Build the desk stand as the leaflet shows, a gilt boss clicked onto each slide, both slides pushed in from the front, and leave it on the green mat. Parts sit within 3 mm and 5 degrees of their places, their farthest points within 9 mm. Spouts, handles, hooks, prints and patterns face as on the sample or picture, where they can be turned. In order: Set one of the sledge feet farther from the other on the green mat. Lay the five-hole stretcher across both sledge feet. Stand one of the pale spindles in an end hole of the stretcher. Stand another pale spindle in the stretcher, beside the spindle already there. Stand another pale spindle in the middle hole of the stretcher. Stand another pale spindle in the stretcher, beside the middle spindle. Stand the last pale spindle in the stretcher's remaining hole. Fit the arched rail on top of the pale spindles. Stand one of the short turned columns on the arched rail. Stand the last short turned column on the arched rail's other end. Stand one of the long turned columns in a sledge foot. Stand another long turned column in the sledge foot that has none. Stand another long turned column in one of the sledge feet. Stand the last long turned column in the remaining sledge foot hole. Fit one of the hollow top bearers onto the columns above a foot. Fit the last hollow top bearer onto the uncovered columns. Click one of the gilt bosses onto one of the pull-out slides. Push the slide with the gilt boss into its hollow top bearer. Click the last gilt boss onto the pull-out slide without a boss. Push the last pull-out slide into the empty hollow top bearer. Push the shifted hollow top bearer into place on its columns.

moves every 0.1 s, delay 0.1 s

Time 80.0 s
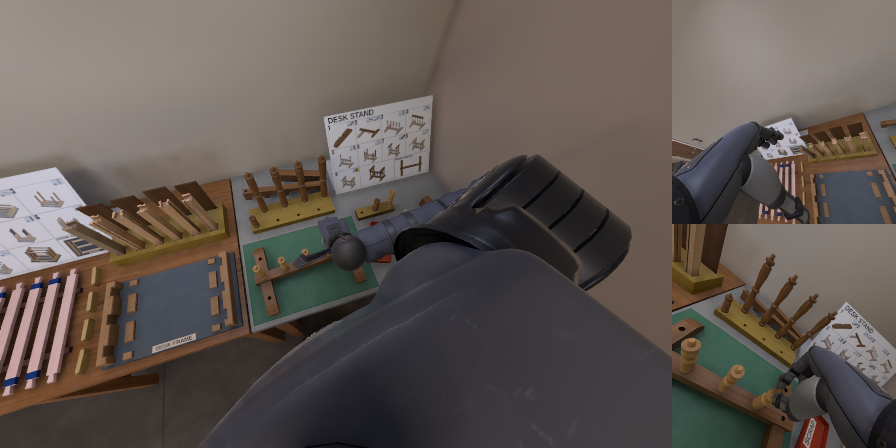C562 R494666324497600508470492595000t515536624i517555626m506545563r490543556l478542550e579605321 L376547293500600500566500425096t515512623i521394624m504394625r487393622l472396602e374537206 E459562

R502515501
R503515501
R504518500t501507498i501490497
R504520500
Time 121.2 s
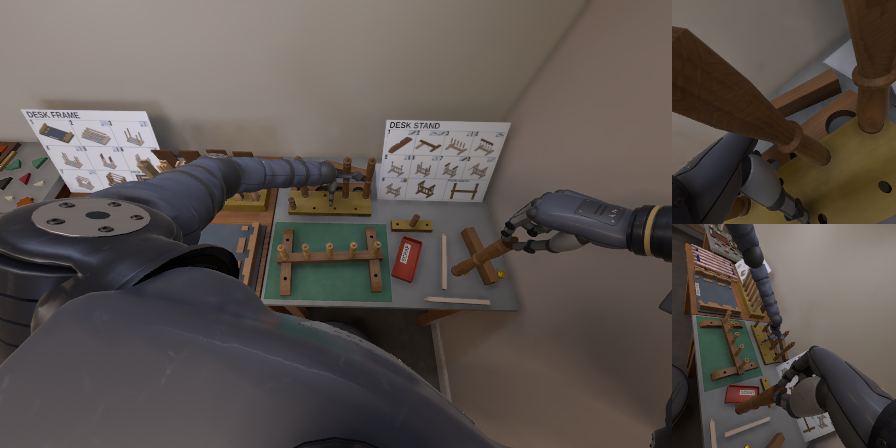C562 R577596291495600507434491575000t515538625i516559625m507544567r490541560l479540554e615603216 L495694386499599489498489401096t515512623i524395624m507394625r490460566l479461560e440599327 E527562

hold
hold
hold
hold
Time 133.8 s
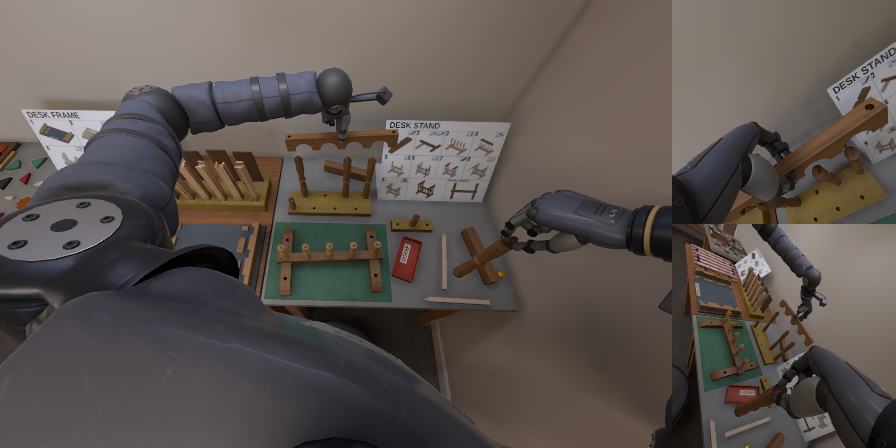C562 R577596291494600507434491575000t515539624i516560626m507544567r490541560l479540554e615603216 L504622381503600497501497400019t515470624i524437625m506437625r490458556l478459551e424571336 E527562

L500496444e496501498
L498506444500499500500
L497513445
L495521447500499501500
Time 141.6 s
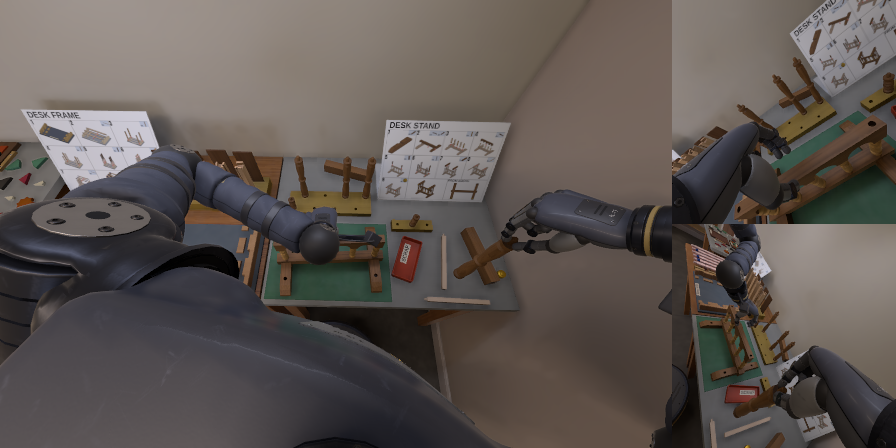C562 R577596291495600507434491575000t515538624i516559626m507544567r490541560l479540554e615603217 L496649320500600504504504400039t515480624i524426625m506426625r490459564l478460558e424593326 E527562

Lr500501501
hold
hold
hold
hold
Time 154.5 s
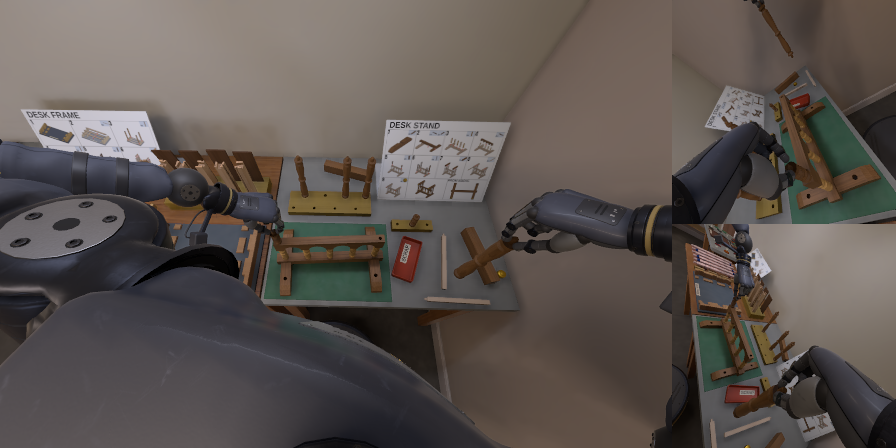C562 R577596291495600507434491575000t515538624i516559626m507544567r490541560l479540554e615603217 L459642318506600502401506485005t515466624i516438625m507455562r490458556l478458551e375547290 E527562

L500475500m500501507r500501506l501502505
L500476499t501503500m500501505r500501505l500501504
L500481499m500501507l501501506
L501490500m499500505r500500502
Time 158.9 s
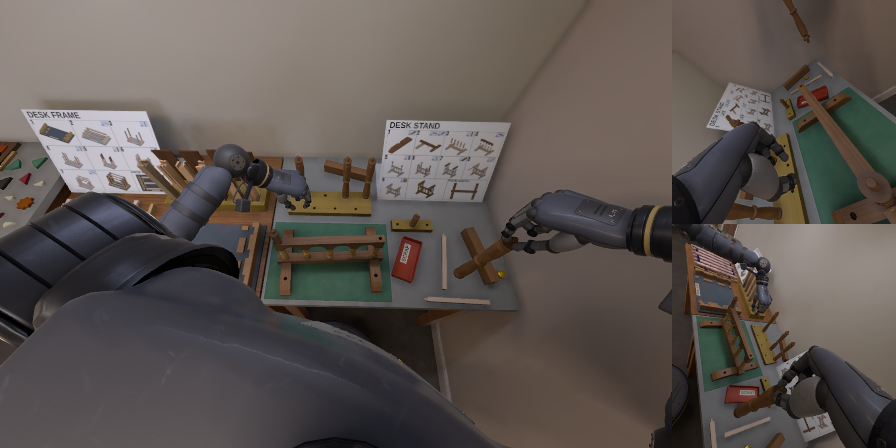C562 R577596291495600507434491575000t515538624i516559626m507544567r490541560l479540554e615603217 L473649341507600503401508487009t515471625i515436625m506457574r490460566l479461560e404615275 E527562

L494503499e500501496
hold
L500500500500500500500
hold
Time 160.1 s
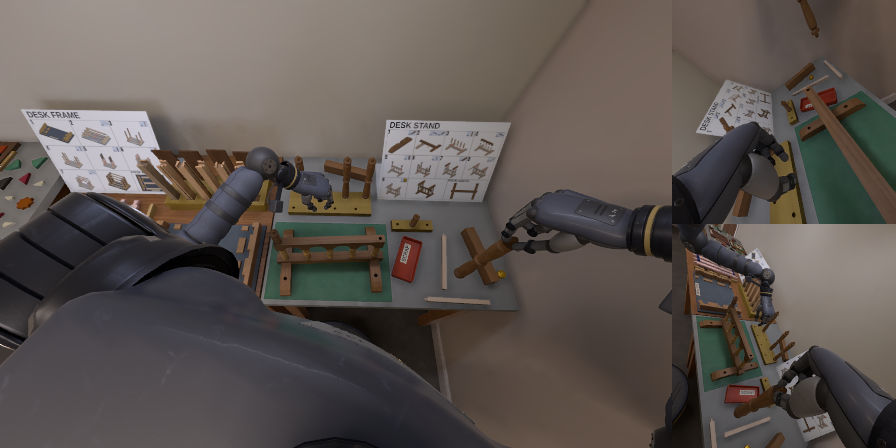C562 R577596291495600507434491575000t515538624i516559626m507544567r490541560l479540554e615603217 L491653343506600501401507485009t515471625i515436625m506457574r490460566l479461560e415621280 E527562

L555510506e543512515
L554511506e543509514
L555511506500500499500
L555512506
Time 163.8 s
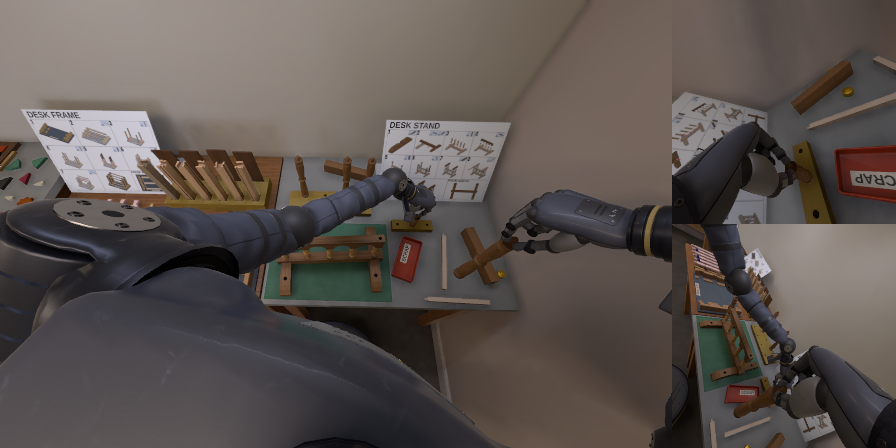C562 R577596291495600507434491575000t515538624i516559626m507544567r490541560l479540554e615603217 L569679353508600502402508484000t515465624i516443625m506456573r490460565l478461558e478615306 E527562

Li501508497m500500497r500500497l501499498
Lm500500497l500500498
Lm500500497r500500497l500500498
L500497499m500500497l500500498
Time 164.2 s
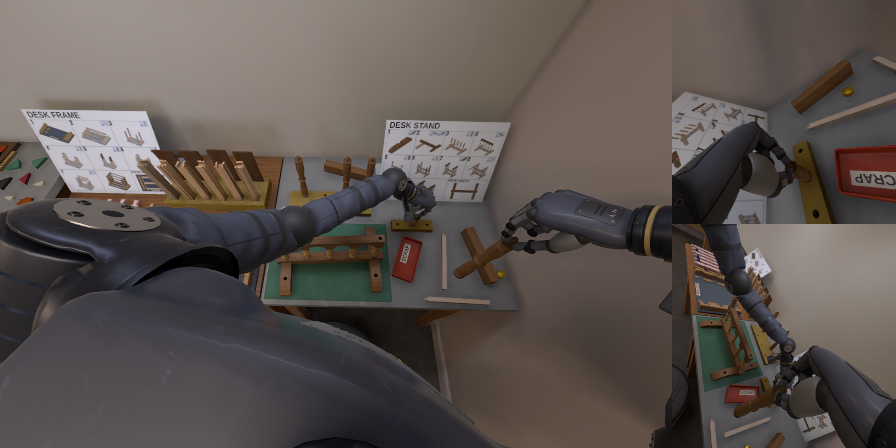C562 R577596291495600507434491575000t515538624i516559626m507544567r490541560l479540554e615603217 L569679353508600502402508484000t515463624i516443625m506456569r490460561l479460555e478615306 E527562

L500493499m500500497r500499497l500499498
L496485498
L491477496t501493498m500500497l500499498
L484470491r499499498
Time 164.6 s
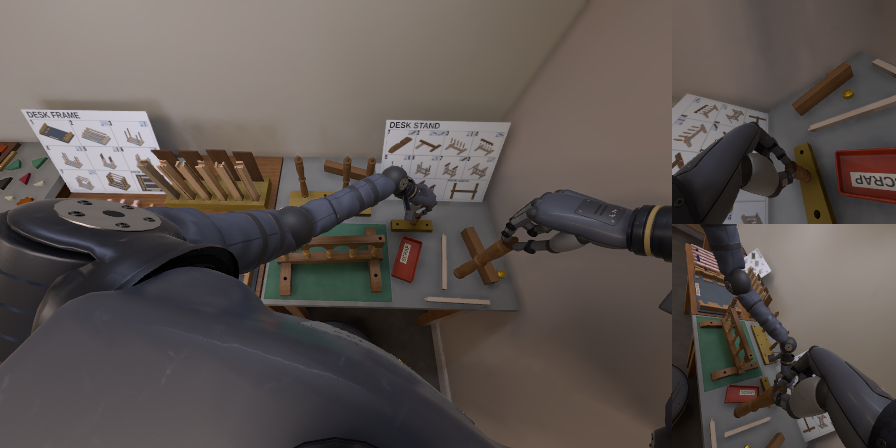C562 R577596291494600507434491575000t515538624i516559626m507544567r490541560l479540554e615603217 L568676352508600502402508484000t515463624i516443625m506456566r490459558l479460553e476615306 E527562

L478463487e465507502
L473460484m500499498r500499499l500499499e460503507
L472460482e462501505
L472460480r500498499
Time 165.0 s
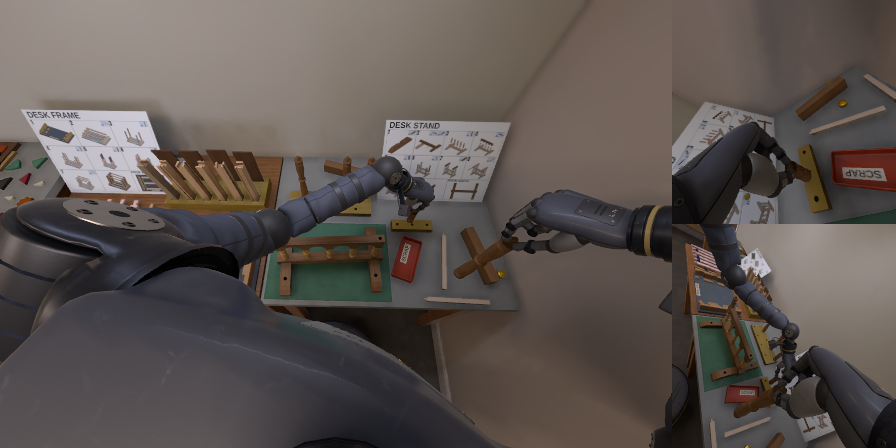C562 R577596291494600507434491575000t515538624i516559626m507544567r490541560l479540554e615603217 L560661347508600502402509484000t515464624i516443625m506456563r490458556l478459551e462618307 E527562

L473461478
L472463475
L471466473
L469472470
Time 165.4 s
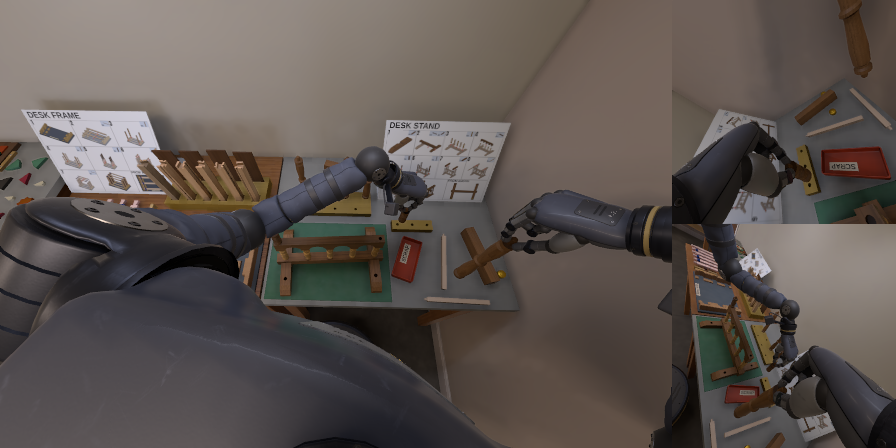C562 R577597291494600507434491575000t515538624i516559626m507544567r490541560l479540554e615603216 L548645338509600502402509484000t515464624i516443625m506455562r490457556l478458551e449619306 E527562

L469478468
L472489471
L478498477
L487503487
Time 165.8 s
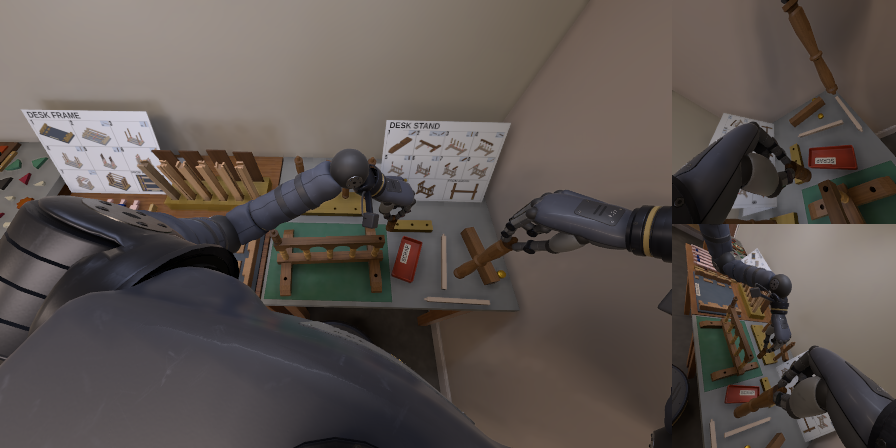C562 R577596291494600507434491575000t515538624i516559626m507544567r490541560l479540554e615603217 L536636325509600502402509484000t515464624i516443625m506455562r490457556l478458551e437620302 E527562

L494504495
L498503499
hold
hold
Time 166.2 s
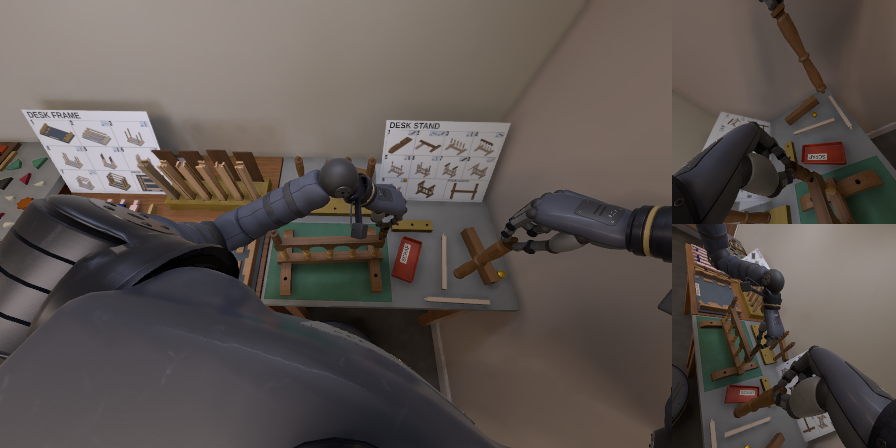C562 R577597291494600507434491575000t515538624i516559626m507544567r490541560l479540554e615603217 L532637321508600502402509484000t515464624i516443625m506455562r490457556l478458551e432620300 E527562

hold
L500501500
L500502500
L499504500
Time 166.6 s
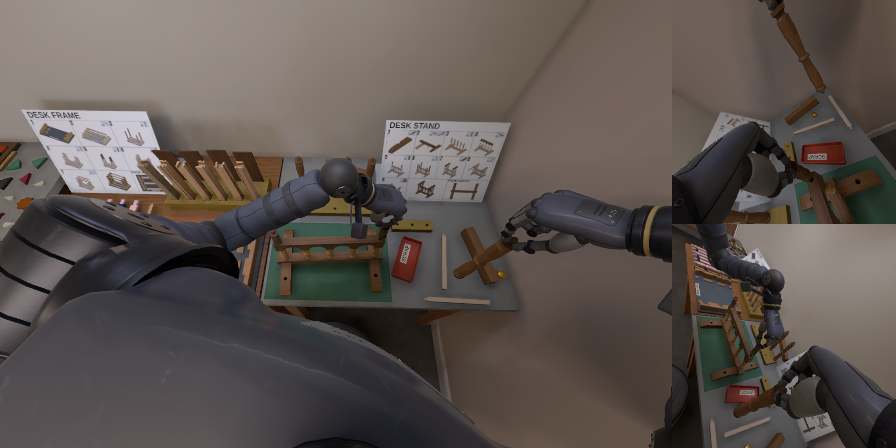C562 R577596291495600507434491575000t515538624i516559626m507544567r490541560l479540554e615603217 L532637321508600502402508484000t515464624i516443625m506455562r490457556l478458551e432620300 E527562

L498505500
L498506500
L499506500
L499505500
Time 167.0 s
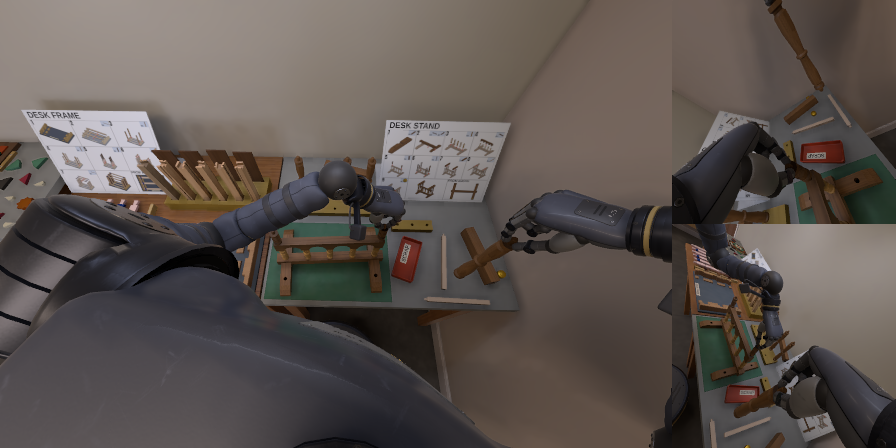C562 R577596291495600507434491575000t515538624i516559626m507544567r490541560l479540554e615603217 L531639321508600502402508484000t515464624i516443625m506455562r490457556l478458551e431620299 E527562

L499504500
L500503500
L500502500
hold
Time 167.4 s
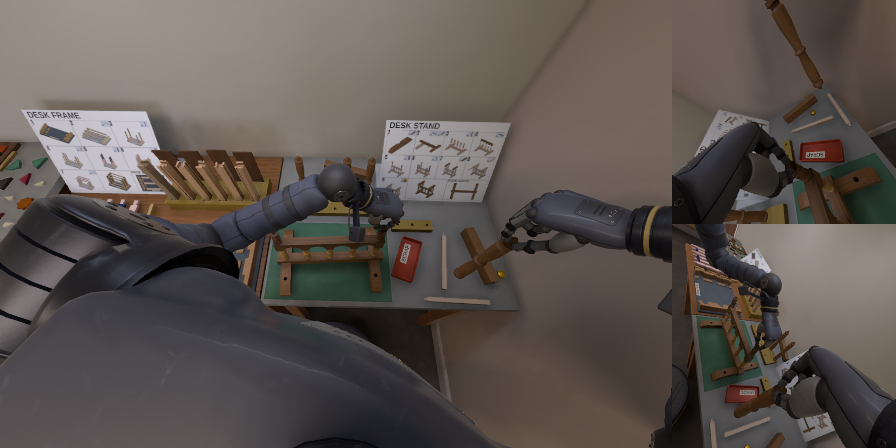C562 R577596291495600507434491575000t515538624i516559626m507544567r490541560l479540554e615603217 L531641322508600502402509484000t515464624i516444625m506455562r490457556l478458551e431620298 E527562

hold
L500503500
L500505500
L500508500500500501500
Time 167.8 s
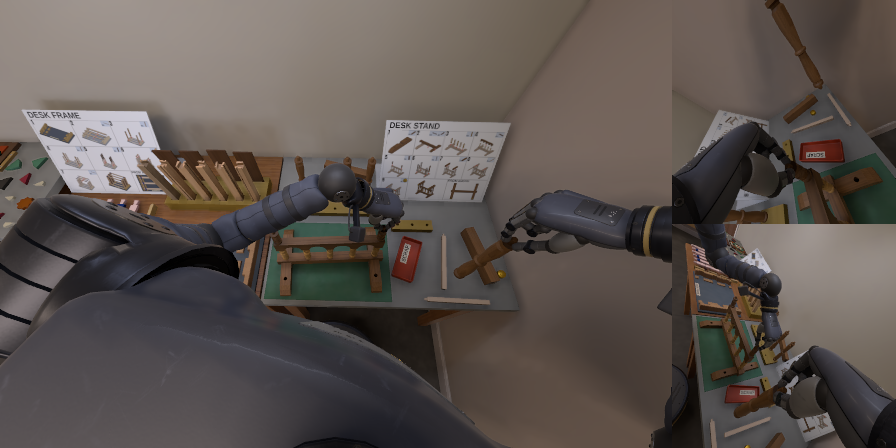C562 R577597291495600507434491575000t515538624i516559626m507544567r490541560l479540554e615603217 L531641322509600502402509484000t515463624i516444625m506455562r490457556l478458551e431620298 E527562

L500511500500500502500
L500515500
L499518501
L497519501
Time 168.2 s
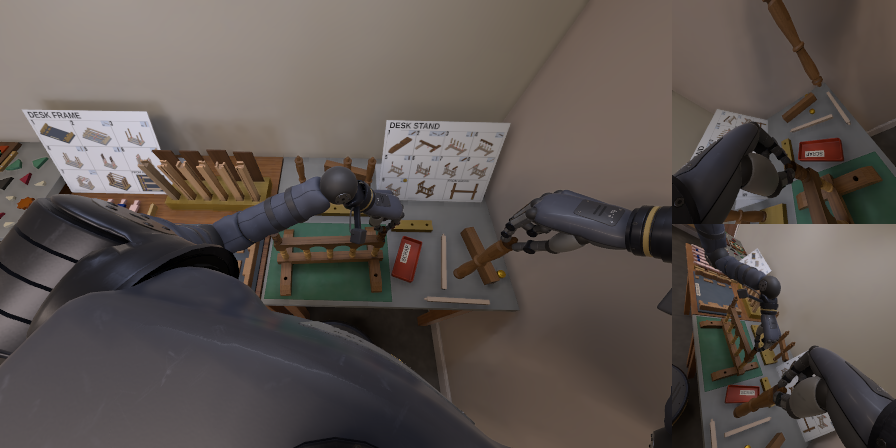C562 R577596291495600507434491575000t515538624i516559626m507544567r490541560l479540554e615604217 L532643322508600502402508484000t515463624i516443625m506455562r490457556l478458551e431621298 E527562

L496521501
L496523501
L496524501
hold
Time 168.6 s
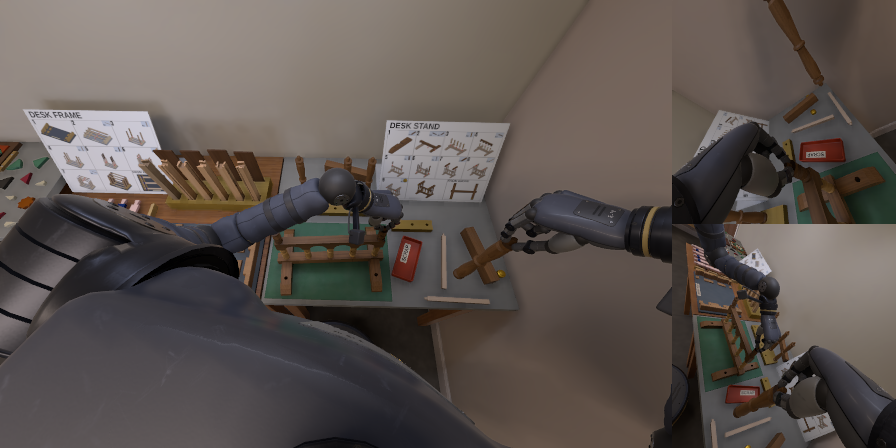C562 R577596292495600507434491575000t515538624i516559626m507544567r490541560l479540554e616604218 L532644323510599503402510484000t515461623i516442625m506455562r490457556l478458551e431621299 E527562

hold
R500504505500500501500 L497522501
R496509507501499501500 L498518501
R491517509502499502500 L499512500
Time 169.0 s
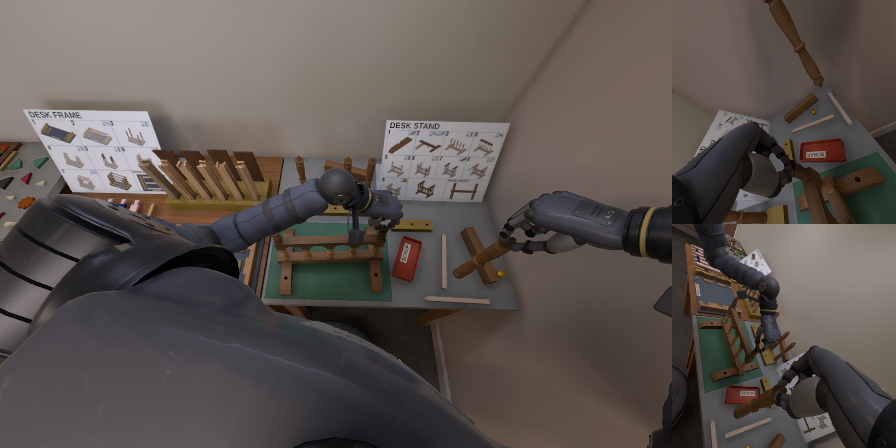C562 R577597292494600508434490575000t515538624i516559626m507544567r490541560l479540554e615604217 L532643323510599503402510484000t515461622i516442625m506455562r490457556l478458551e430621298 E527562

R486524509503499504500 L500505500t501496499i501507498
R479531509505499505500 L501502500t500498500i500502500
R473536508506498505500 L501499500t500500499i500499500
R469539505506499505500 L501499499500500501500t500501499i500497500
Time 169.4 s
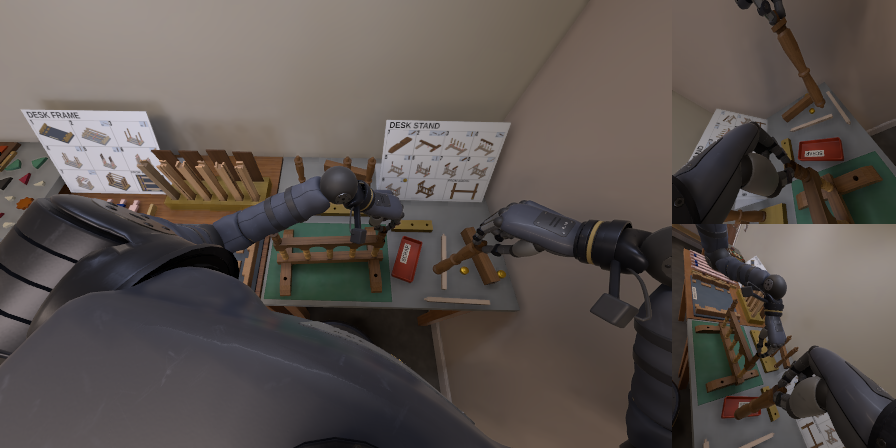C562 R569608294488598513433483573000t515538624i516559626m507544567r490541560l479540554e609610212 L531643321507600502402507484000t514463623i516442625m506455562r490457556l478458551e431620298 E527562

R467540502507500506500t501506498e465524474 Lt500502500i500496500
R466539500507502506500t501507498i501494498e461522471 L500499500t500502500
R466538498507503506500t501508498i501493498m500500499r500501499l500500499 L499497500
R468534497506503506500i501492497m500500498r500501498 L497492503
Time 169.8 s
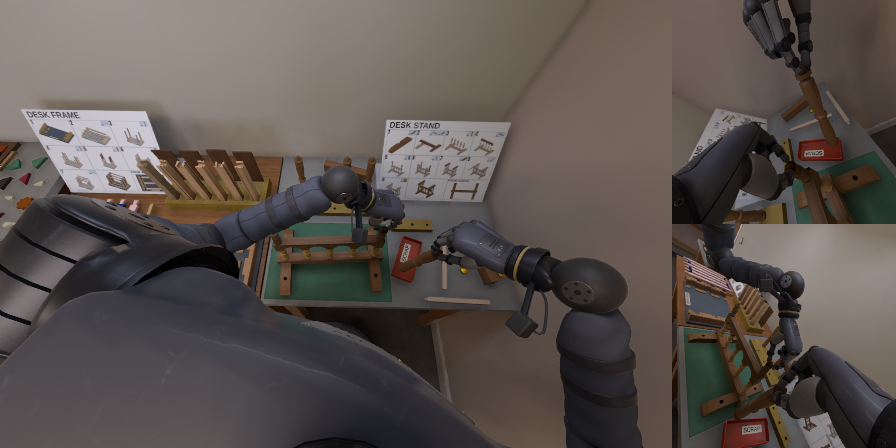C562 R554625296480596522436470571000t515538624i516559626m507544567r490541560l479540554e595620202 L531642321507600502401507484004t514465623i516438625m506455562r490457556l478458551e432621298 E527562

R472529496506503505500t501509497i501491497m500500497l500501498 L492488508t500502501i499499500m500500502r500501502l500501501
R479522497504503504500r500501498 L483486519t500504501m500501507r500502506l501502505e488492508
R485516498503503503500t501506498i501494498 L473486529t501504501i500499500m500501505r500502504l500502504e480487510
R492510499t501504499i501496499m500500501r500499500l501500500 L466488536i500499500m500501507r500503504l501501506
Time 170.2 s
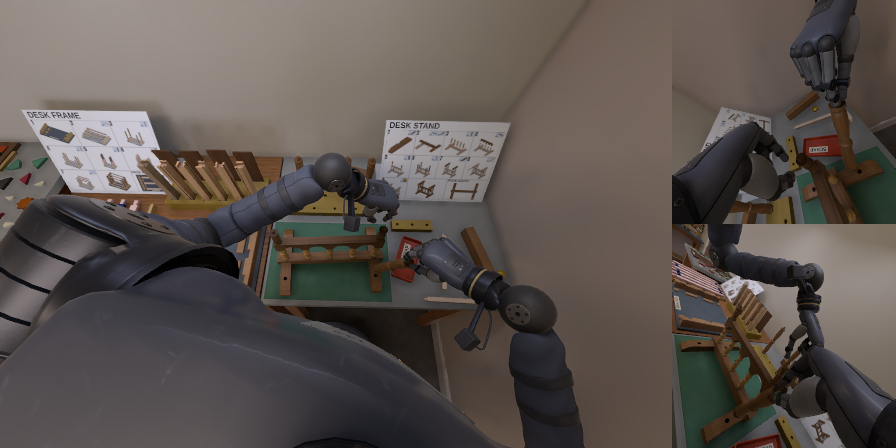C562 R543637295475592529441461571000t515538624i516558625m507544565r490543558l478541552e582624191 L526637327507600502401507484007t514468624i515436626m506456567r490459559l478460554e429618301 E527562

R497505499m500500502r500499502l501499501 L462491540m500500505r500501505
R500502500t500505499l501499502 L461493541500501499500t500501500m500500505l501501504
Rm499500502 L461495541r500499503l500500502
L461498541m500500502r500500502l500500501
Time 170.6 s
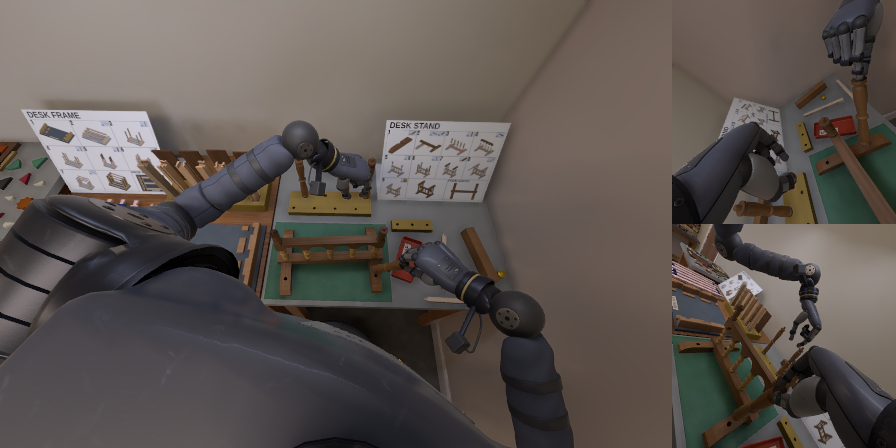C562 R542639294474592530442460571000t515538625i516559626m507544566r490542559l479540554e580624188 L510634343508600502401508485009t515470624i515435626m507456573r490460565l479461559e417610305 E527562

L461501541e482485503
L460503541e486488502
L460505540500500500500
L461507540
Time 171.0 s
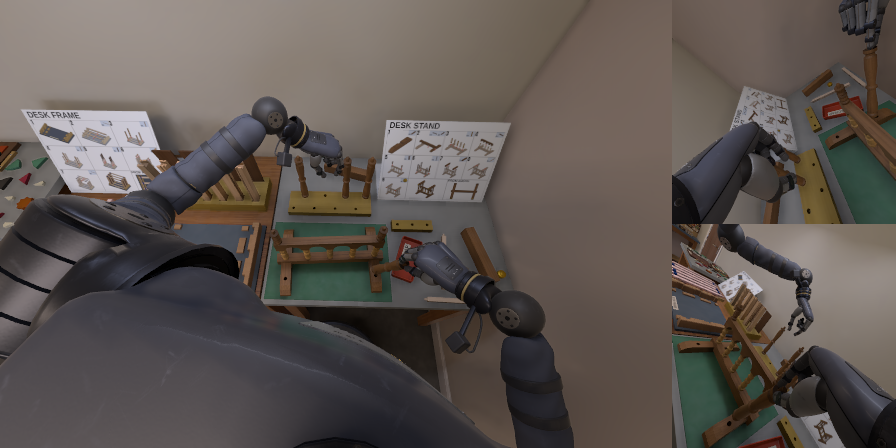C562 R542639294474592530442460571000t515538625i516559626m506544567r490542560l479540554e580624189 L493634361508600502401508485009t515470624i515436626m507457574r490460566l479461560e409603307 E527562

L461509540500500500500
L462511538
L465511535500500500500
L474509526
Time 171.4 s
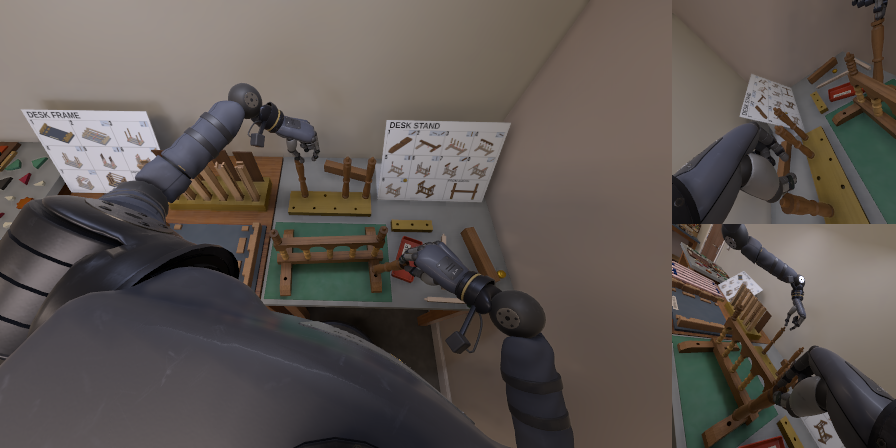C562 R542639294474592530442460571000t515538625i516559626m506544567r490542560l479540554e580624189 L477638377508600501401509485009t515470624i515436626m507457574r490460566l479461560e407599309 E527562

L484506516
L493503507500500500500
L498501502
hold
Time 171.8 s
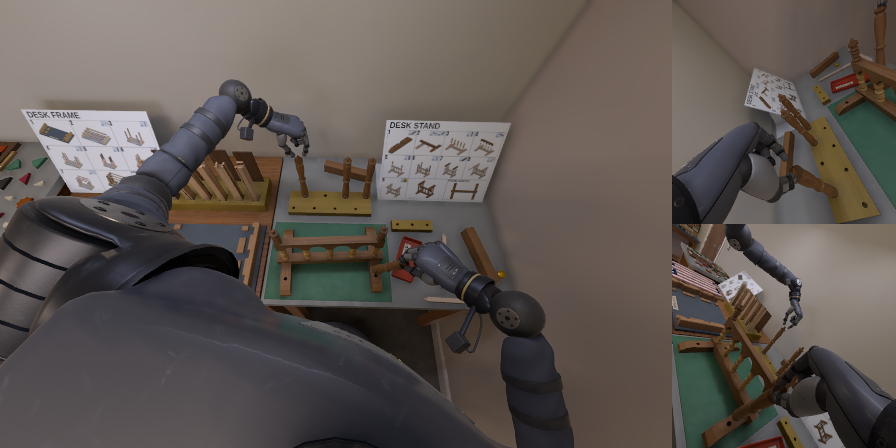C562 R542639294474592530442460571000t515538625i516559626m506544567r490542560l479540554e580624188 L471640383509600501401509485009t515470624i515436626m507457574r490460566l479461560e408598312 E527562

hold
R500501499
R500502498
R500504496
R501505494
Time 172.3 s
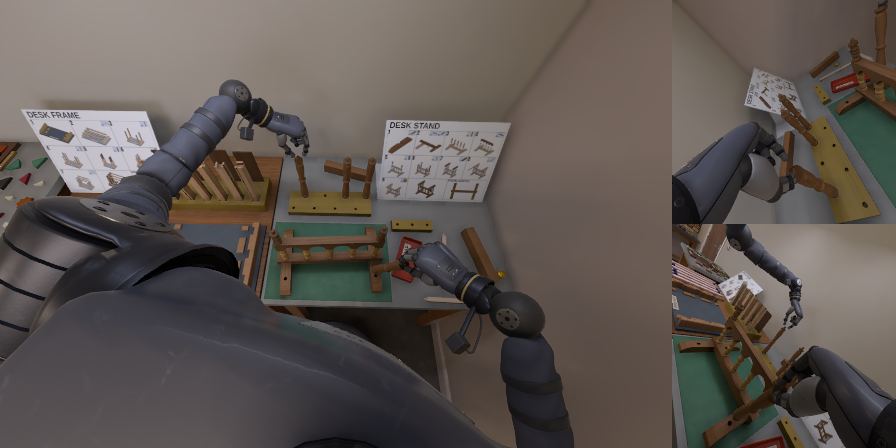C562 R542639294474592530442460571000t515538625i516559626m506544567r490542560l479540554e580624188 L471640383509600501401509485009t515470624i515436626m507457574r490460566l479461560e409598312 E527562

R503505493
R505504493
R506504493
R506503493
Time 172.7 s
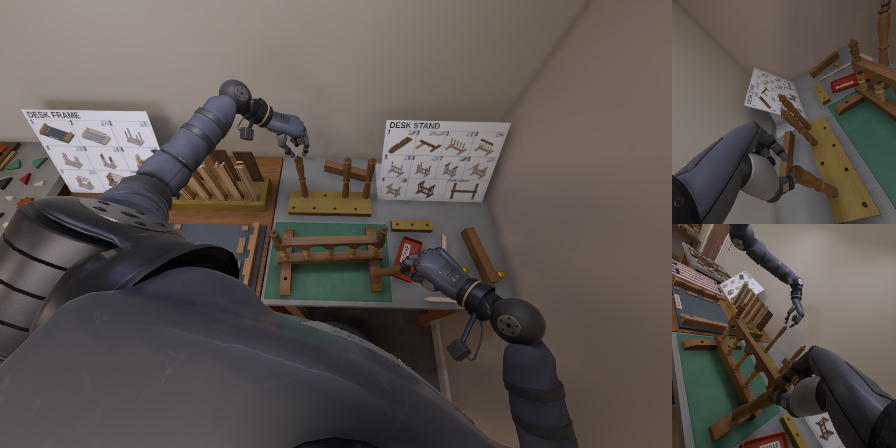C562 R543641291474592530442460571000t515538625i516559626m506544567r490542560l479540554e581622185 L471640383509600501401509485009t515470624i515436626m507457574r490460566l479461560e408598312 E527562

R504502494
R503501496
R502500497
R501500498
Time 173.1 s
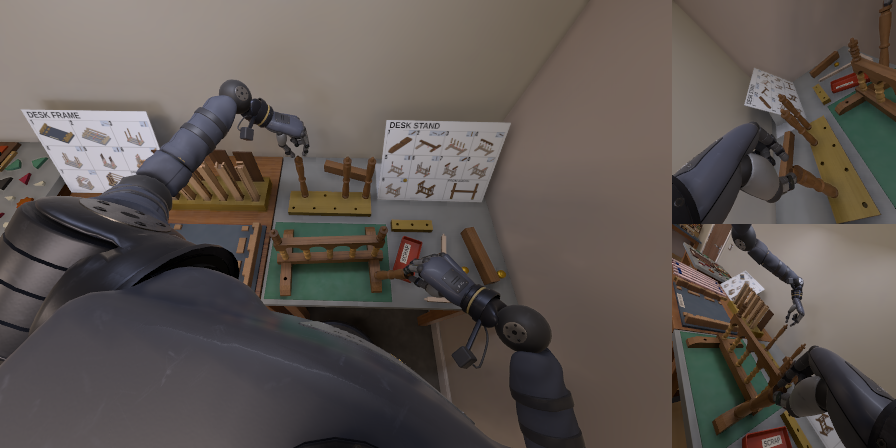C562 R545642289474592531442460571000t515538625i516559626m506544567r490542560l479540554e582621182 L471640383509600501401509485009t515470624i515436626m507457574r490460566l479461560e408598312 E527562

hold
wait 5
R500499500
R500498500
R499497502
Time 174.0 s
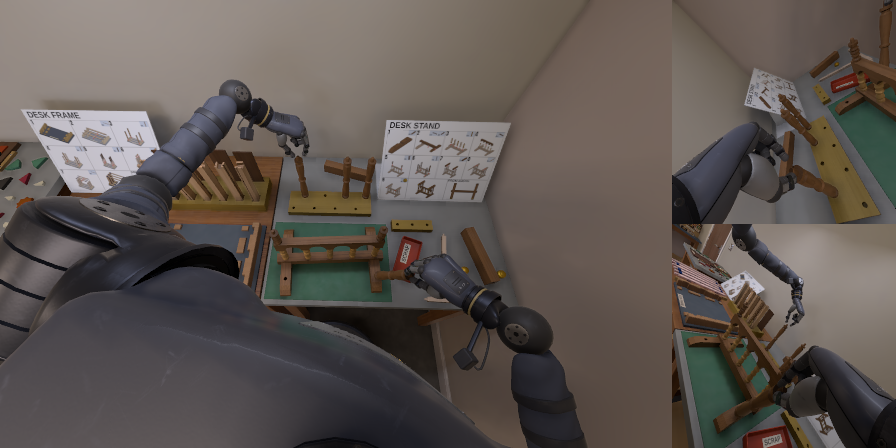C562 R545642289474592530442460571000t515538625i516559626m506544567r490542560l479540554e582620181 L471640383509600501401509485009t515470624i515436626m507457574r490460566l479461560e408598312 E527562

R497496504e495505506
R494496507
R493497508
R493498508
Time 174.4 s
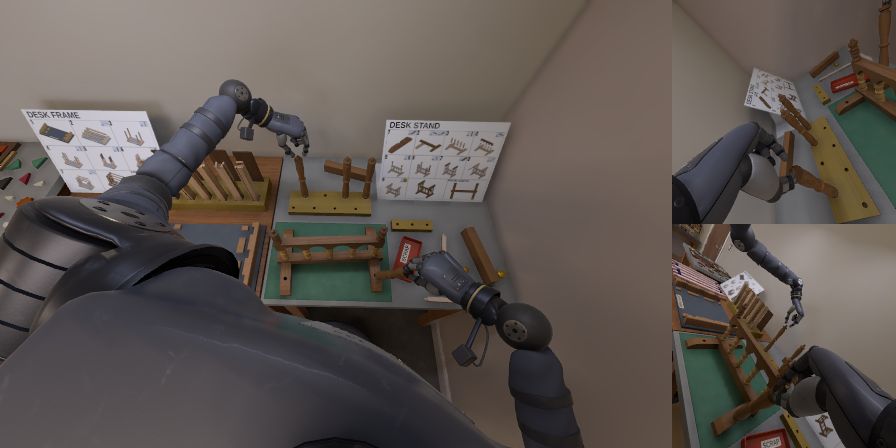C562 R544640290474592530442460571000t515538625i516559626m506544567r490542560l479540554e581622184 L471640383509600501401509485009t515470624i515436626m507457574r490460566l479461560e408598312 E527562

R495499506
R498501502
R502503498
R505504494
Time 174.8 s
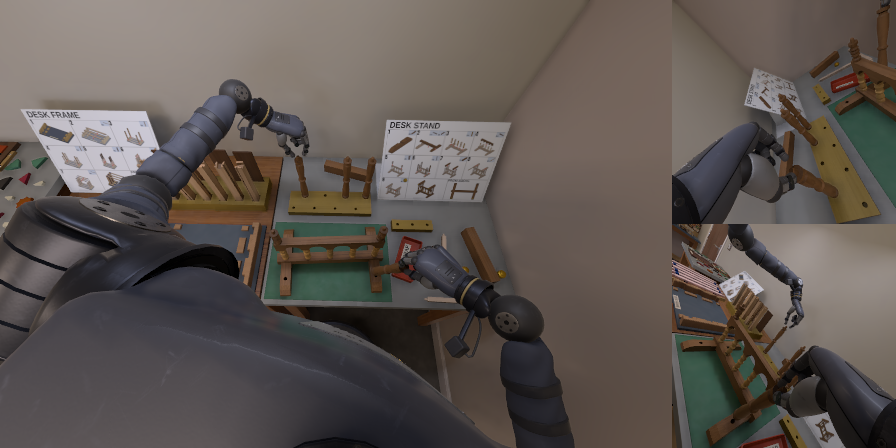C562 R542640293474592530442460571000t515538625i516559626m506544567r490542560l479540554e580623186 L471640383509600501401509485009t515470624i515436626m507457574r490460566l479461560e408598312 E527562

R506503492
R505502493
R504502495
R503501496
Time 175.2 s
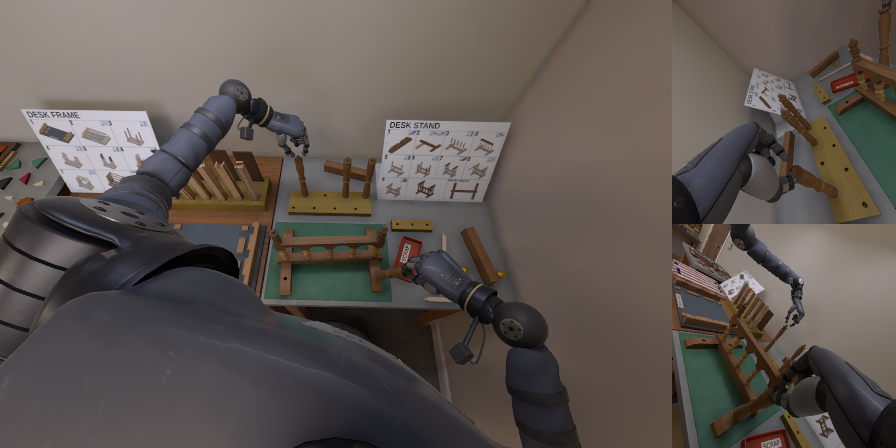C562 R544642290474592530442460571000t515538625i516559626m506544567r490542560l479540554e581622183 L471640384509600501401509485009t515470624i515436626m507457574r490460566l479461560e408598312 E527562

R502501497
hold
hold
hold
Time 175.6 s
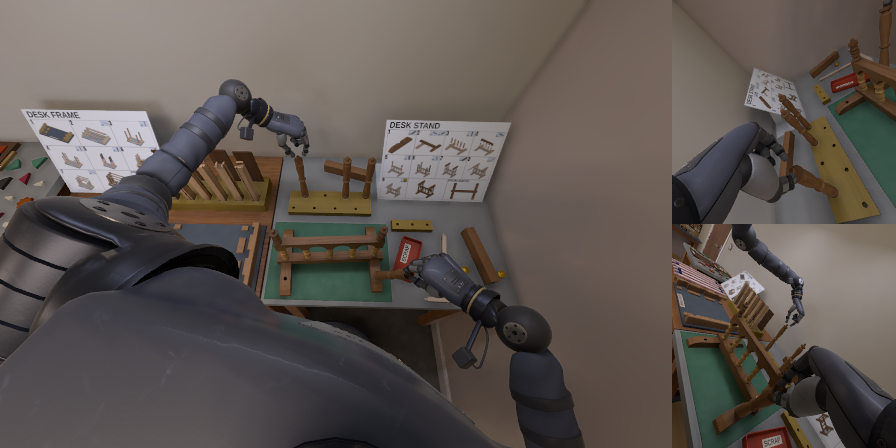C562 R545642289474592530442460571000t515538625i516559626m506544567r490542560l479540554e582621182 L471640383509600501401509485009t515470624i515436626m507457574r490460566l479461560e408598312 E527562

R500499500
R500498500
R499497502
R498496504
R496496506
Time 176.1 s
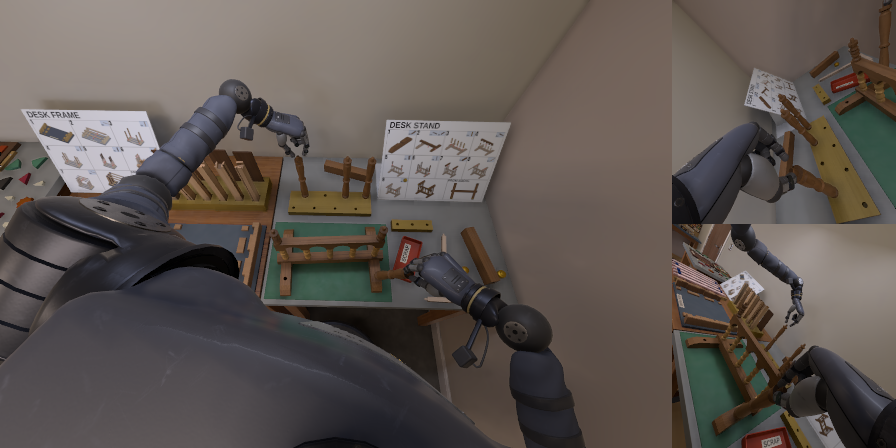C562 R545641290474592530442460571000t515538625i516559626m506544567r490542560l479540554e582621182 L471640383509600501401509485009t515470624i515436626m507457574r490460566l479461560e408598312 E527562

R495497507
R494498508
R494498508
R495499506
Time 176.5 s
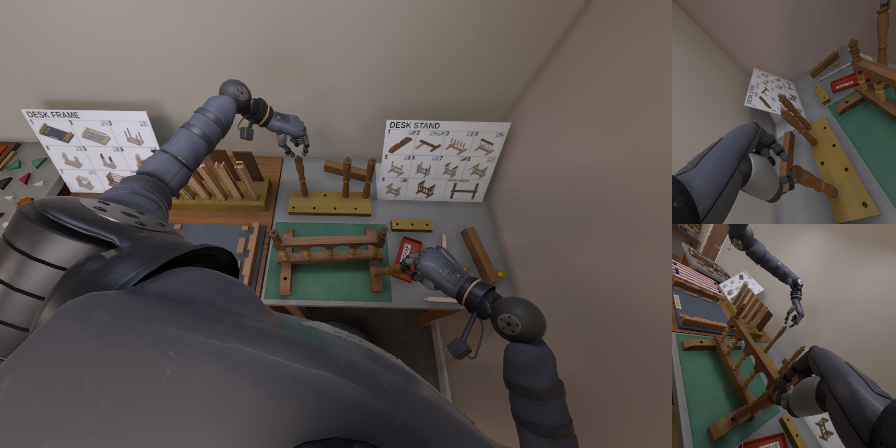C562 R543640293474592530442460571000t515538625i516559626m506544567r490542560l479540554e581623186 L471640383509600501401509485009t515470624i515436626m507457574r490460566l479461560e408598312 E527562

R497501503
R501503498
R504503495
R506503493
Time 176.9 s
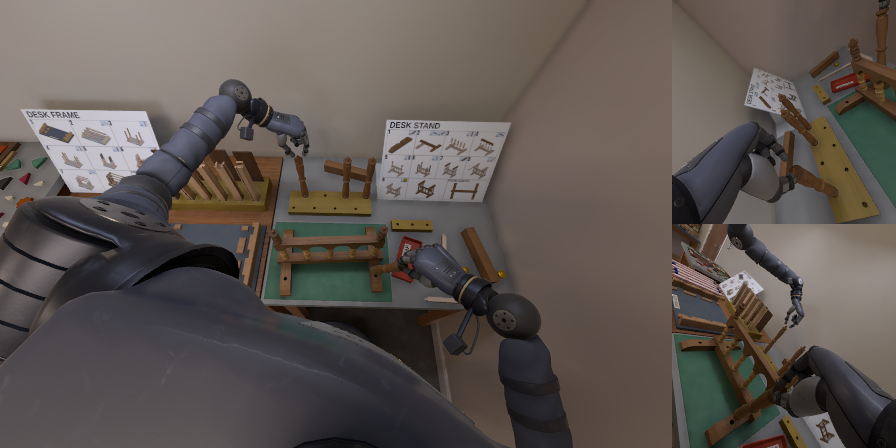C562 R542641293474592530442460571000t515538625i516559626m506544567r490542560l479540554e580624187 L471640383509600501401509485009t515470624i515436626m507457574r490460566l479461560e408598312 E527562

R506502493
R505501494e500497493
R503501496
R502501497
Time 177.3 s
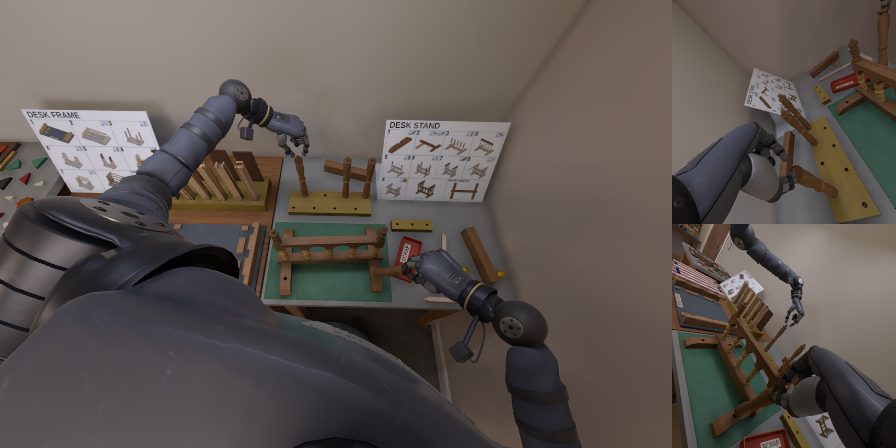C562 R544642291474592530442460571000t515538625i516559626m506544567r490542560l479540554e581622184 L471640383509600501401509485009t515470624i515436626m507457574r490460566l479461560e408598312 E527562

hold
Rt501505498m500500501r500500501l500500501
hold
hold
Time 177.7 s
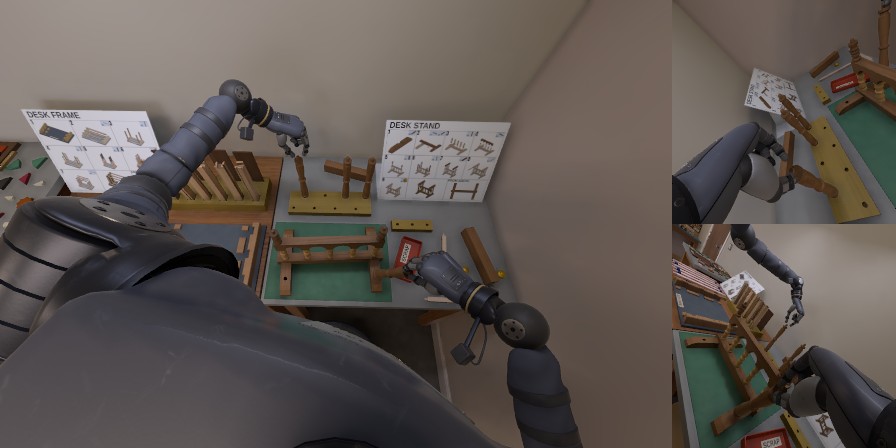C562 R545642290474592530442460571000t515538625i516559626m506544568r490542560l479540555e581622183 L471640383509600501401509485009t515470624i515436626m507457574r490460566l479461560e408598312 E527562

hold
R500501500
R498501501499500499500
R494500506497500498500
R489497512495500496500
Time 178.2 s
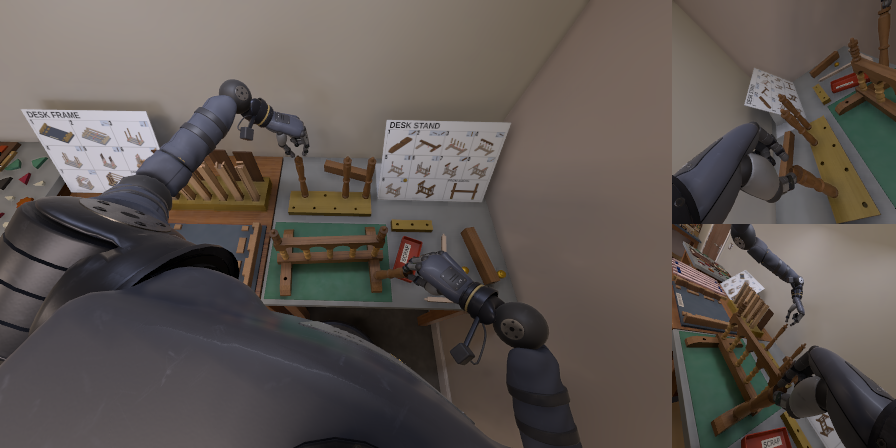C562 R544642290475592530442461571000t516538624i516559626m506544568r490542561l478540555e581622184 L471640383509600501401509485009t515470624i515436626m507457574r490460566l479461560e408598312 E527562

R485496518492500493500
R481496523489500490500
R480497525488500490500
R481498523489500491500
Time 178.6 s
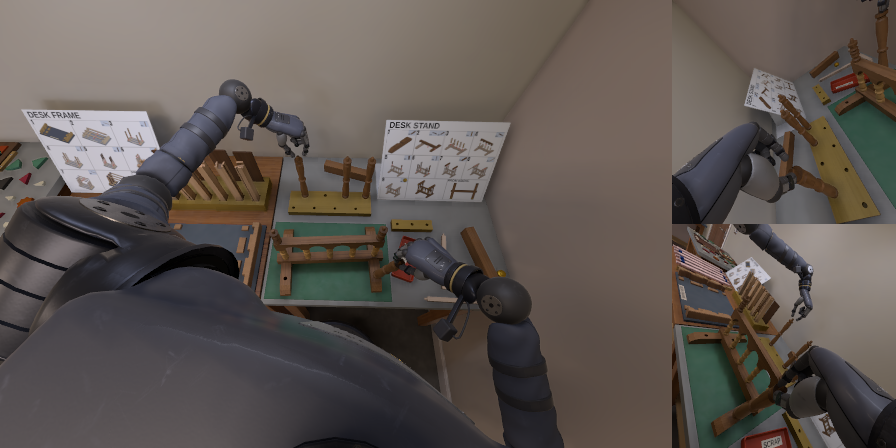C562 R539641297484597520439474575000t516539624i516559626m506544568r490542561l478540555e577627199 L471640384509600501401509485009t515470624i515436626m507457574r490460566l479461560e408598312 E527562

R485499517492500493500
R491500510495500495500
R496501504497500498500
hold
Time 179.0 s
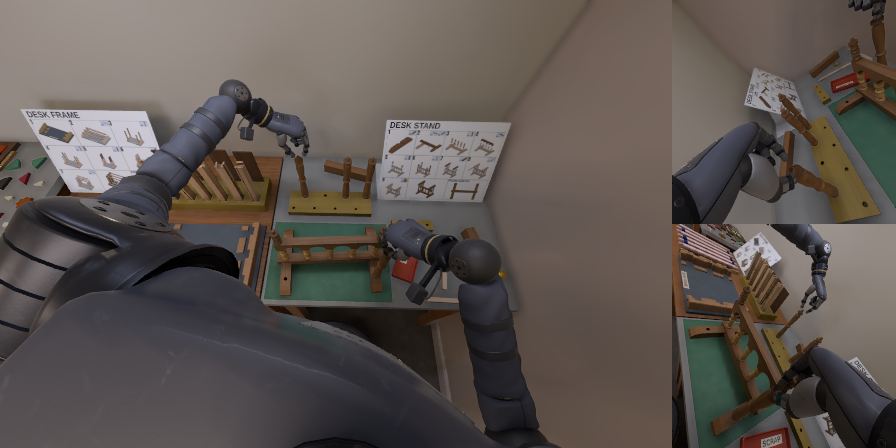C562 R533640304495600508438491578000t515539624i516559626m506544568r490542561l478540555e573629215 L471640383509600501401509485009t515470624i515436626m507457574r490460566l479461560e409598312 E527562

hold
Rt501505499i500493498m500500499r500500499l500500499
Rt501506498i501492497m500500498
R501502500t501507498i501491497m500500497r500500498l500501498
R501504500t501508498m500500497r500501497
